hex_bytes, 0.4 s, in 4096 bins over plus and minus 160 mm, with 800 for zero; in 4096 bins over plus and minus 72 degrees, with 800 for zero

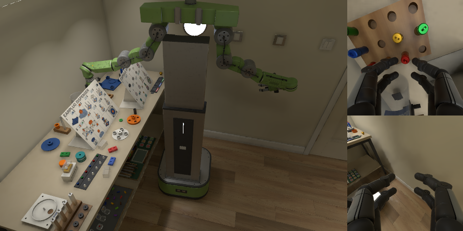R 666 995 1522, -38 54 75, 89 0 46, 40, tips 18 -28 147, 18 28 146, -18 28 146, -18 -28 147. L -634 1080 1525, 0 100 0, 80 0 -60, 28, tips 18 22 146, 18 -23 146, -18 -22 146, -18 22 146. Base. Camera 1150, -1 64 77, 100 1 0

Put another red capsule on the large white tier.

800800800800800800ADF8008008008008008008008008008008008008057FD860800800800C60800800800800800800800800800800800800800800800
